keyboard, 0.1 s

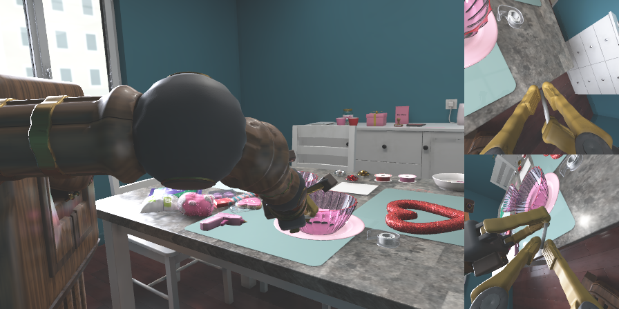R 112 254 716, 20 52 83, 12 83 -55, 5. L 155 259 751, 70 67 -24, 45 -68 -58, 6. Camera 1152, -1 16 99, 100 5 0

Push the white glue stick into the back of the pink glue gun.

R> x5 L> f1 z12
